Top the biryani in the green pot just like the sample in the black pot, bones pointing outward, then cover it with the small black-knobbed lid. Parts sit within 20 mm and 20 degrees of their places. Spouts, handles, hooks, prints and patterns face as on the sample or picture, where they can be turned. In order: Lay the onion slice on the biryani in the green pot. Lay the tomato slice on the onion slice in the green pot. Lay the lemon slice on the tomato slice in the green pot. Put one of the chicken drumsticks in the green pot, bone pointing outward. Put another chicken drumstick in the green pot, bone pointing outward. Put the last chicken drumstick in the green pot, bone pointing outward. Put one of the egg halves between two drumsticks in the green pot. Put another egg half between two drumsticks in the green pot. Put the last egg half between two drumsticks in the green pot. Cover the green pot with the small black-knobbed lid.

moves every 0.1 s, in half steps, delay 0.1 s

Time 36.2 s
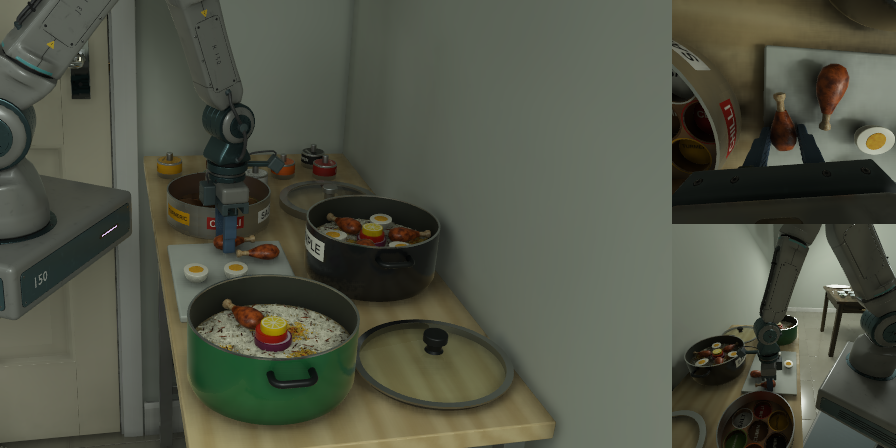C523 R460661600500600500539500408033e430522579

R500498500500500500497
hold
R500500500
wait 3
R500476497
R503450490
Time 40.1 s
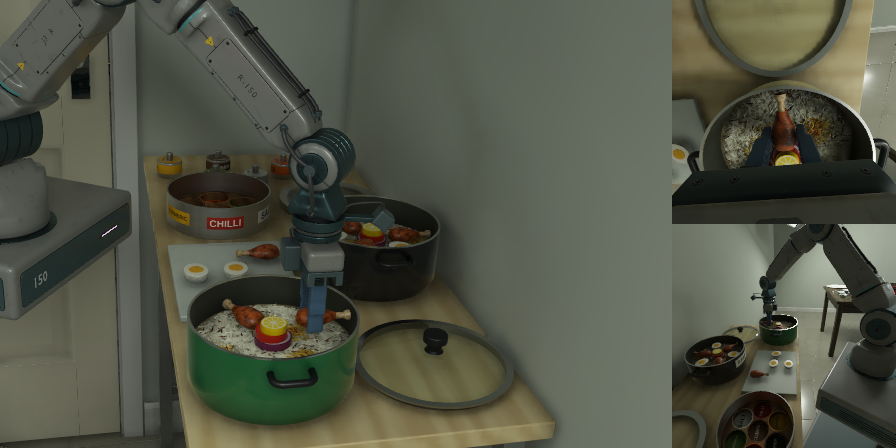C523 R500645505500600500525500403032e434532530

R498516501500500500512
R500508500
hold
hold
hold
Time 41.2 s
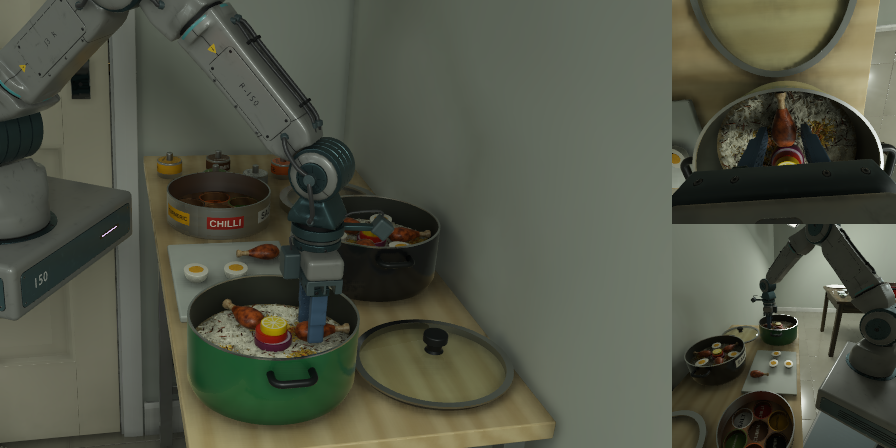C523 R499645505500600500525500403044e435533530

R488426551
R484444576502500499500
R480470591
R478492598502500499500
R477506601500498497500
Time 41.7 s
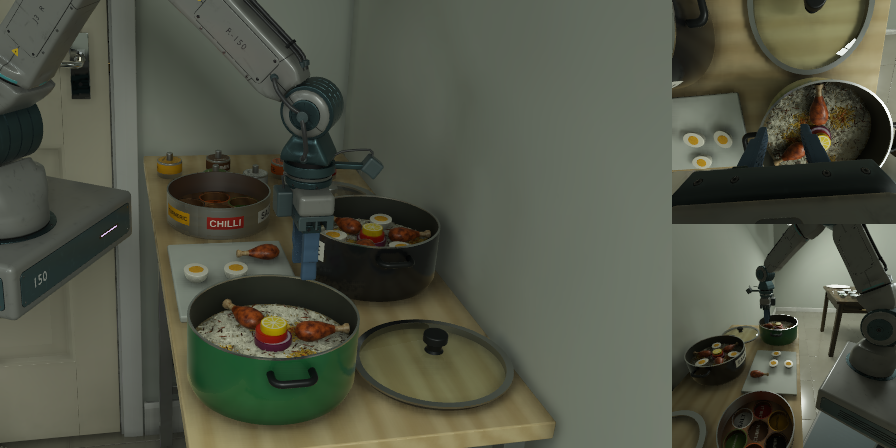C523 R495631524501600500525500403044e426522540

R476516599
R478524598500500497500
R479528597
R478530598503498498500
R479532597502498496500
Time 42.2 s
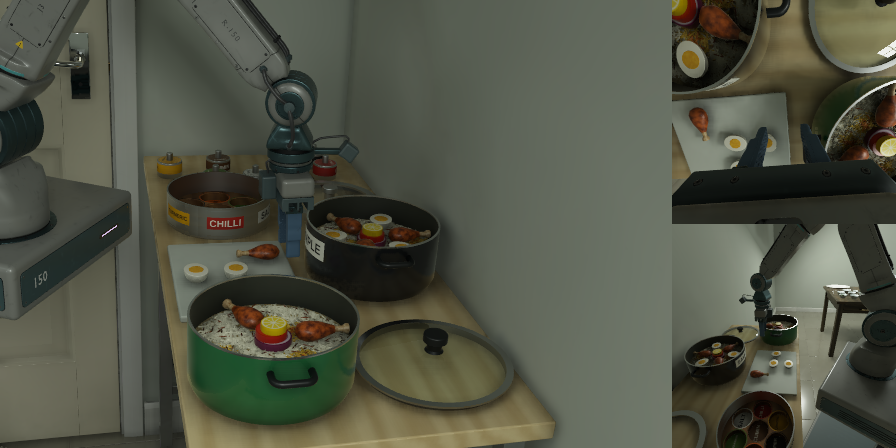C523 R489636551504600501526500403044e423518551

R478534595
R478536595
R480538594502500499500
R478540593
R479538590502498499500
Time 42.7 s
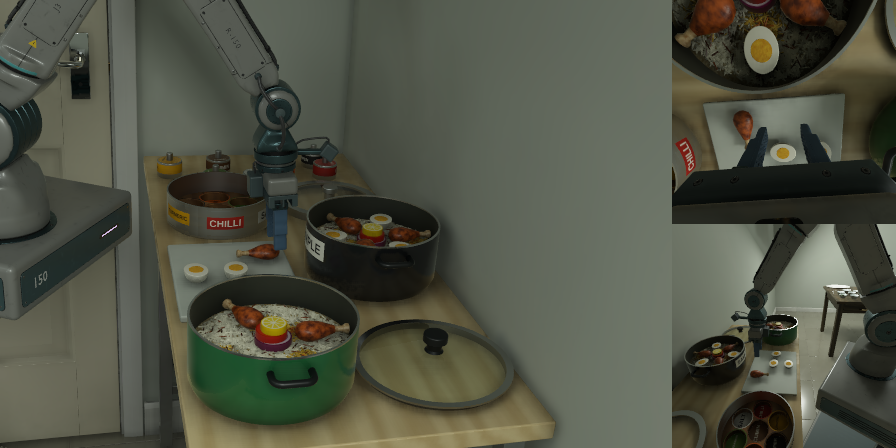C523 R484646577506600502526500403044e426518562

R484532576
R487524557
R492512530
hold
hold
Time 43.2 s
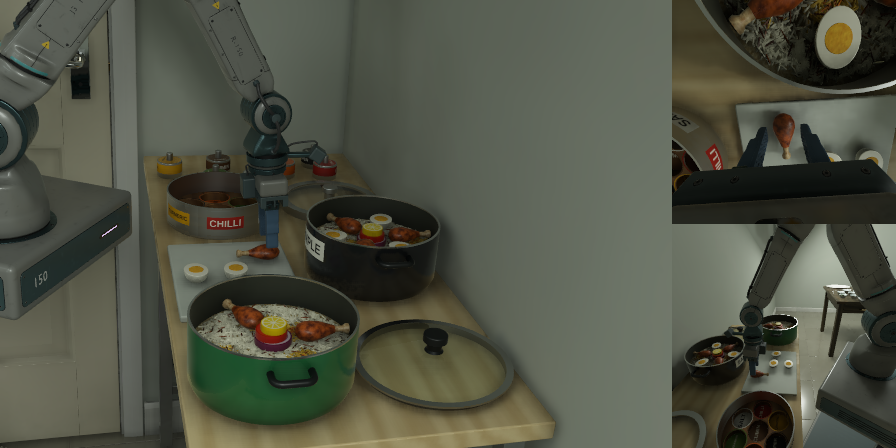C523 R480653592506600502527500404044e430521572

hold
R500520500499502498497
R500540500
R500540500500500500497
R500526500
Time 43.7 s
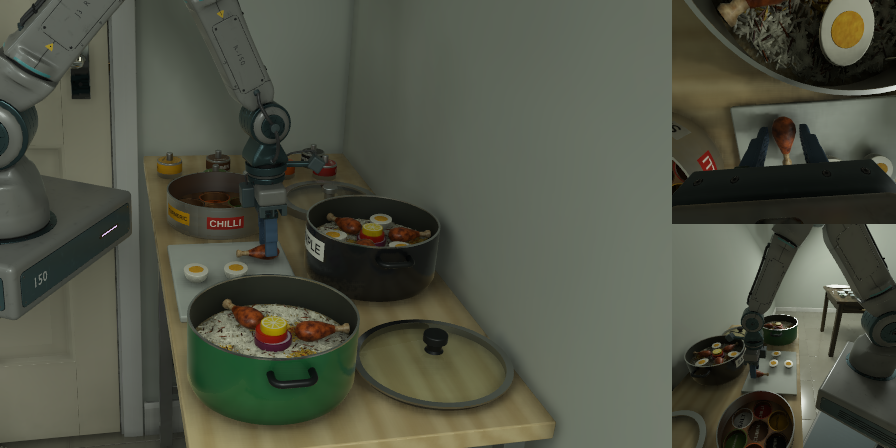C523 R480658592507600502526500403038e433524574

R499512498
hold
hold
R500498500500500500497
hold
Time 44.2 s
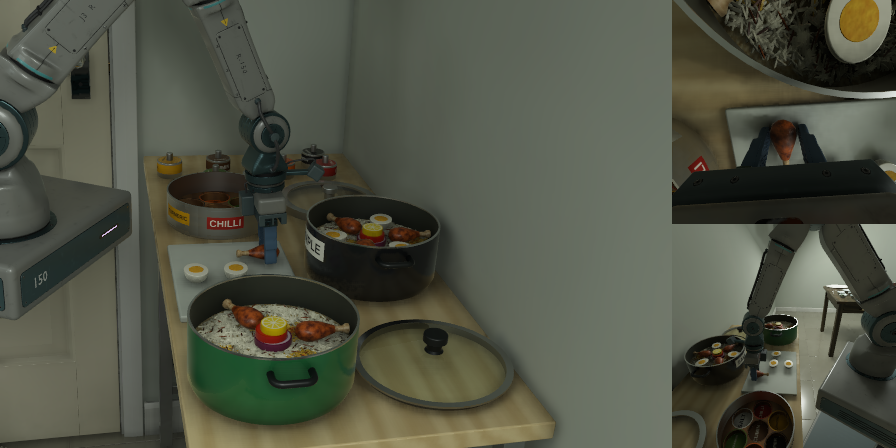C523 R480661592507600502526500404035e435526575

R500500500500500500497
R500500500
R500500500500500500497
hold
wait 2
R500476497
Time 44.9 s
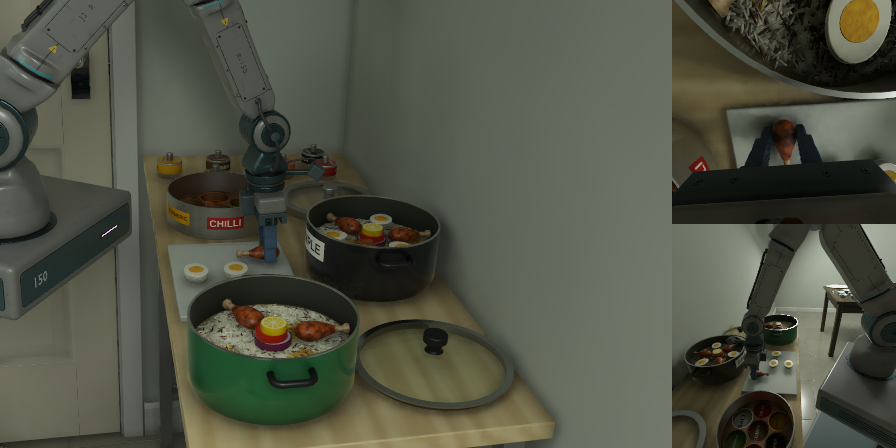C523 R480660592507600502526500404032e435525575

R500450490
R499432468500496500500
R500426446500490500500
R503432426500482500500
R503444413500474500500
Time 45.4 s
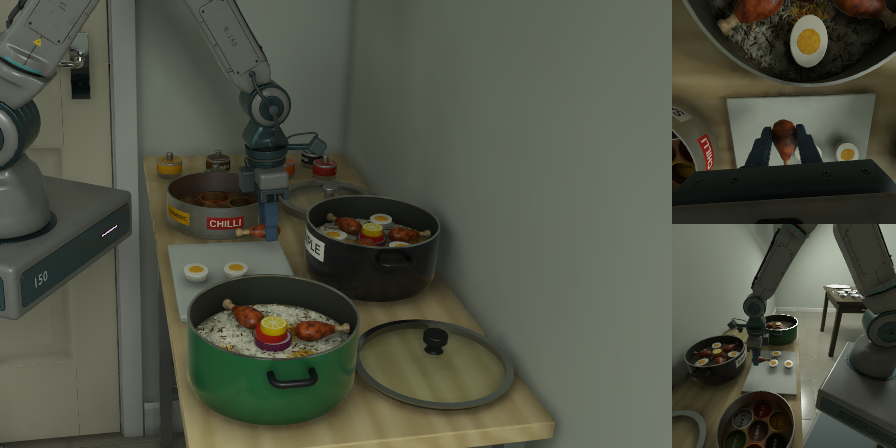C523 R480645583507600502531500405032e426518568

R505458405501468502500
R504464400501466502500
R503470399500466500500
R503474399500464500500
R504480398500464500500
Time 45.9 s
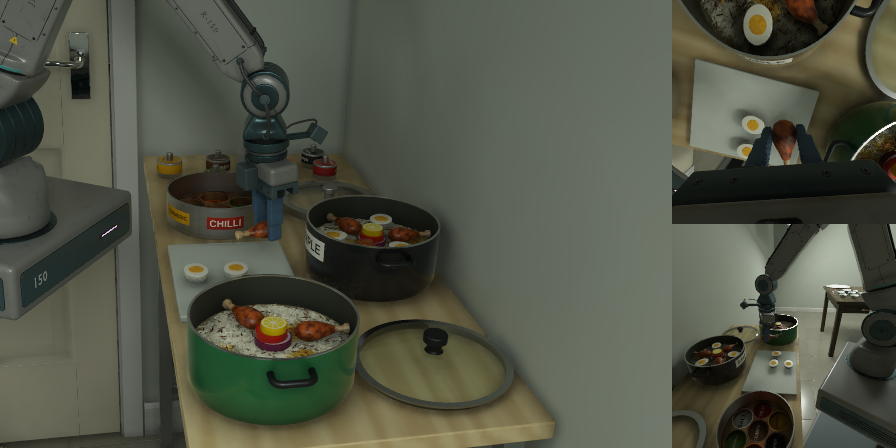C523 R481635557506600504558500419032e416514553

R503484396500464500500
R503486396500464500500
R503486396500464500500
R503490396499464498500
R503492396499466498500
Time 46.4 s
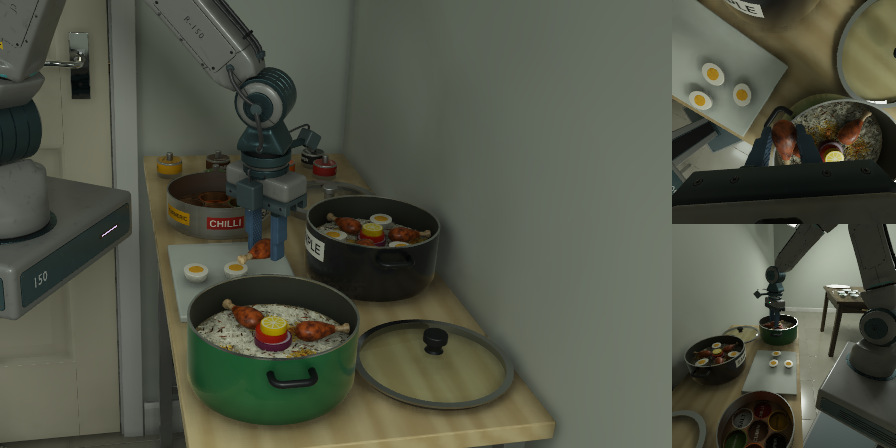C523 R482631529504600506582500443032e413515539

R503494396500466500500e498522440
R505498395498466501500
R505504395500472500500
R502510402500480500500
R501514417499488498500
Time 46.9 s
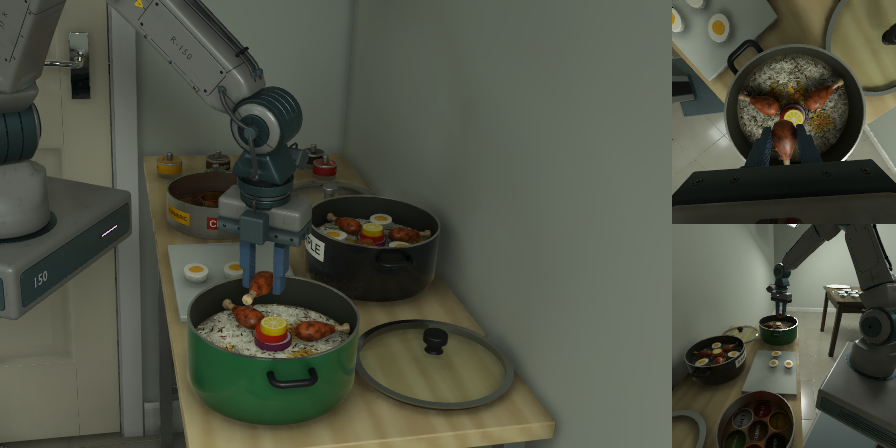C523 R483630501502600507595500469032e413522524

R502516439499494498500
R502510469
R500504490
hold
hold
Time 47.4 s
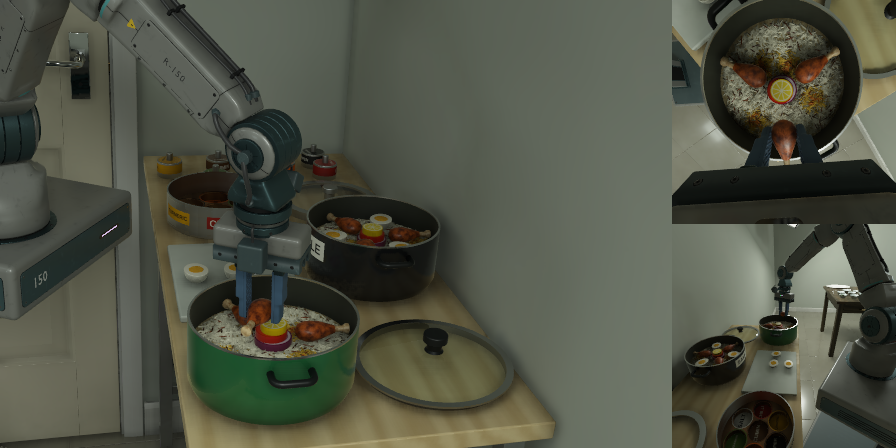C523 R483633490502600507596500473032e415527516

R501518502
R502538503
R501550502
R500548500
R499542498
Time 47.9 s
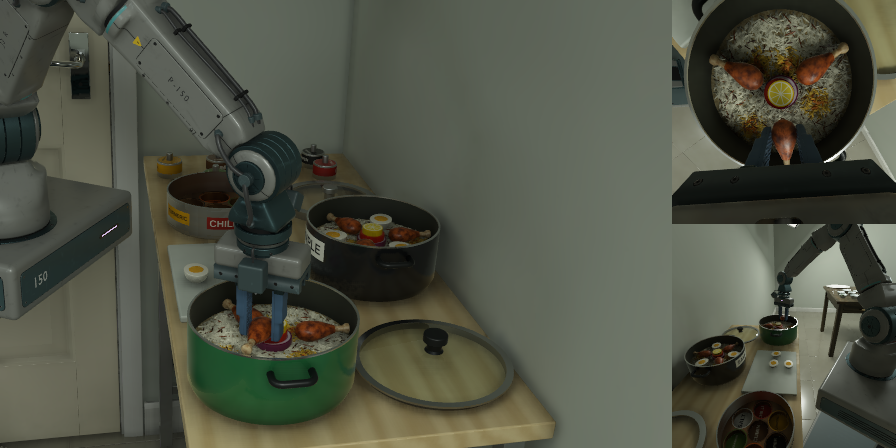C523 R484641490502600507596500473032e417529514

R500534500
R500524500
R500516500498500501512
hold
R501502502500500500500
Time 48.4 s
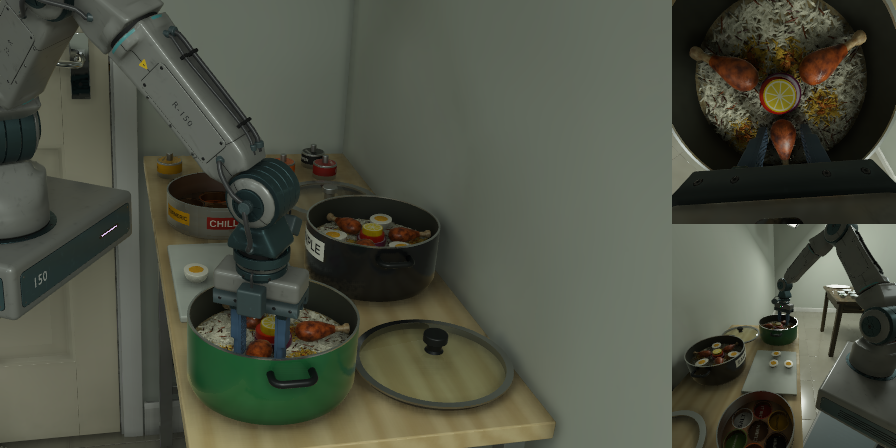C523 R484648490502600506596500473044e420533512

hold
hold
hold
R500474503
R497448510
R492430530500498500500
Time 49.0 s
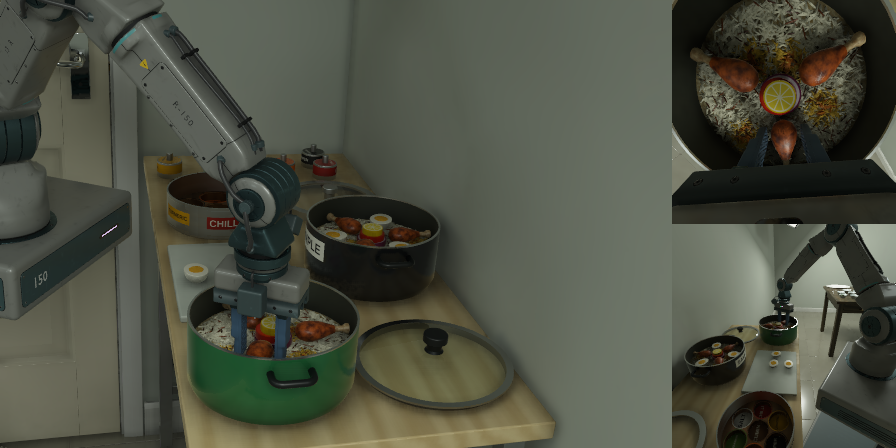C523 R484647490502600507596500473044e419532513

R490430554498496501508
R485442575498492501500
R483460592498490501500
R479478597498488501500
R480490599498486501500
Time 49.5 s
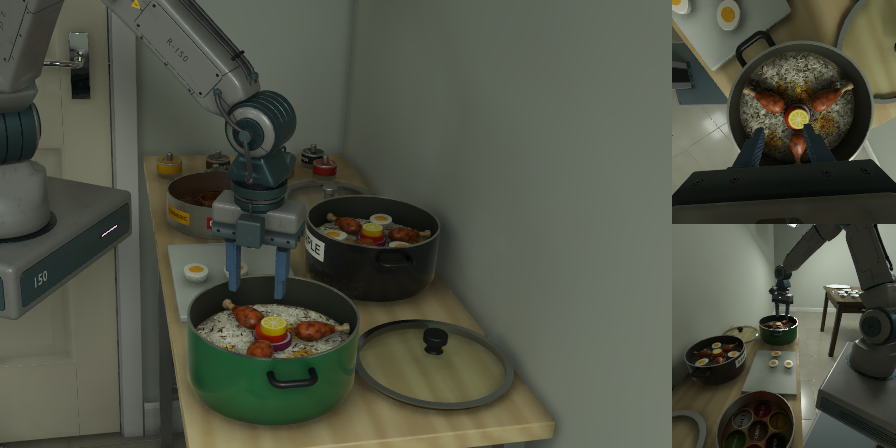C523 R480631506501600505597500478052e412520525

R482500600498486501500
R482508600497488500500
R480514601497488500500
R480520599498486501500
R481526596498486501500
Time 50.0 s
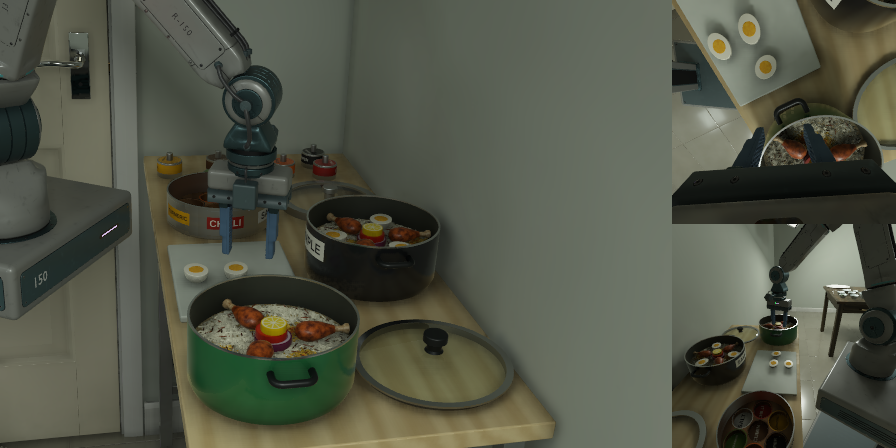C523 R475631533501600503599499490052e409514538

R482532595498488501500
R481540593497488500500
R482548587497488500500
R485556581498488501500
R487562574500492500500
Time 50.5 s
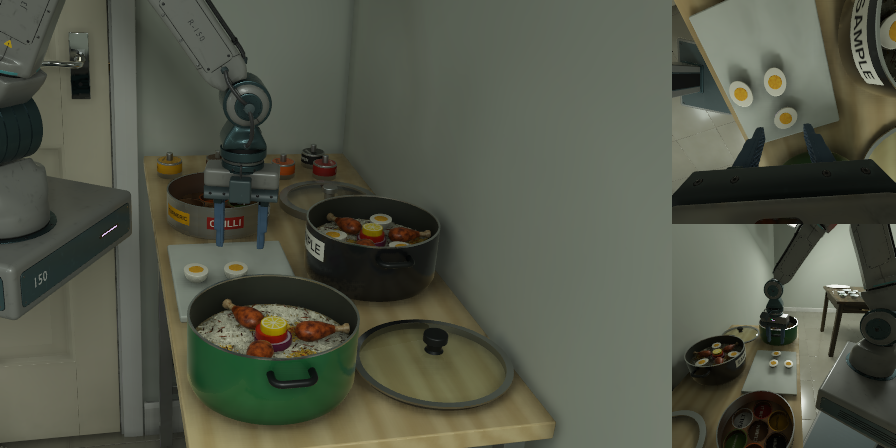C523 R470641559500600500600500502052e415514547

R490560554500496500500
R493552535
R496530515500498500500
hold
hold
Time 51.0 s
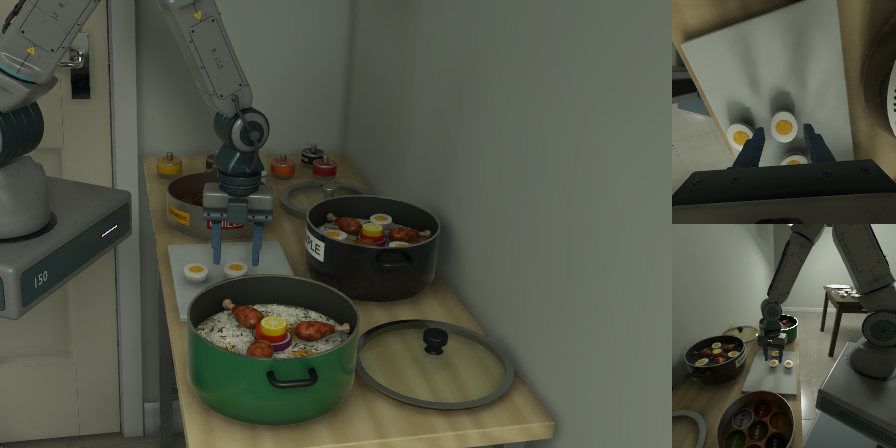C523 R468655572499600500600501506052e428520553

hold
R501516502500502500497
R501530502500502500496
R501530502500502500500
R500518500500502500497
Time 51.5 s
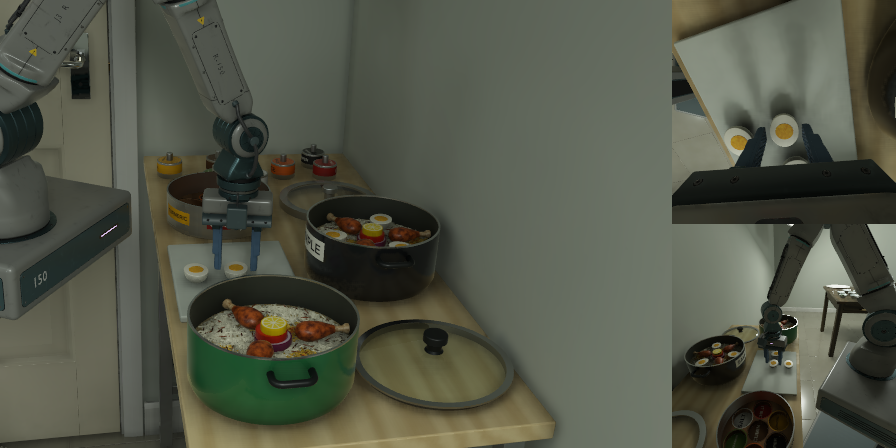C523 R468658572500600500600500506048e430522553

R498508501
hold
hold
R500500497500500500497
hold
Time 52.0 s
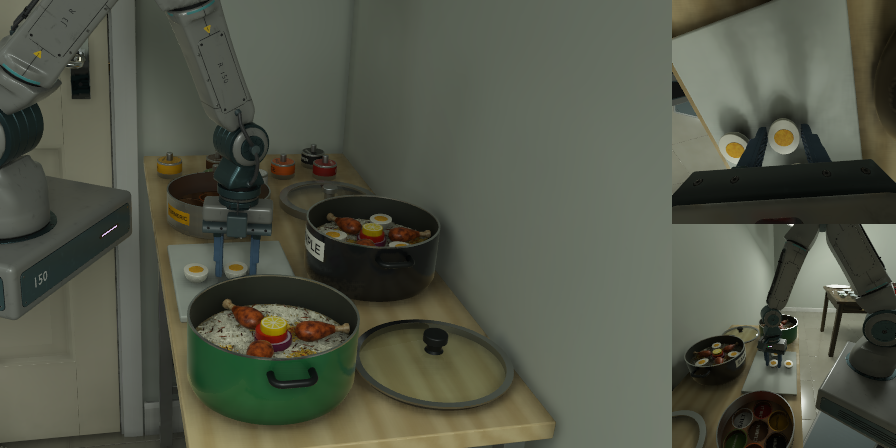C523 R468660572500600500600500505045e432523554

R500500500500500500497
hold
R500500500500498500497
hold
hold
